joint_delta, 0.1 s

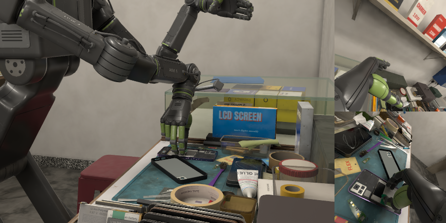R joints 58 -12 -90 56 48 -115 163, 422 31 26, 1 0 -100, -4 -100 0, 26, tips 15 26 124, 23 67 126, 6 67 125, -10 40 66, -22 39 60. L joints 35 19 23 111 65 -89 48, 519 242 418, 22 -92 -32, -97 -21 -8, 96, tips 15 12 123, 21 -106 124, 4 -106 125, -13 -107 122, -28 -104 102. Torso joints 449. Base. Camera 690 -953 349, -29 93 -21, 95 30 -1

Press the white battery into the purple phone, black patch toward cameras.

R497498498494499505498501t500501500i501500499m501500500r500500500l500500500 L501500499498500500499500 B500500500
